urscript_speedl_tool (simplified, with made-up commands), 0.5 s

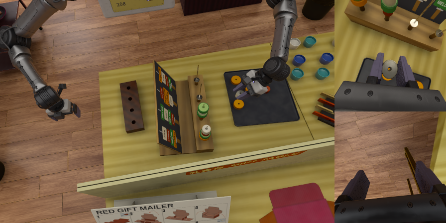R -519 959 428, 0 100 0, 99 0 15, 94. L 259 873 470, -64 75 -17, -26 0 97, 28. Base. Camera 1047, -5 91 41, 100 5 0

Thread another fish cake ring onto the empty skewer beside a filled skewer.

right: speedl(in_tool([0.000, 0.000, 0.000, 0.00, 0.00, 0.00]), a=5)
right: rq_move(0)
left: speedl(in_tool([0.219, 0.085, 0.025, -0.14, 0.00, 0.18]), a=5)
left: rq_move(189)
set_base([0.000, 0.000, 0.000])
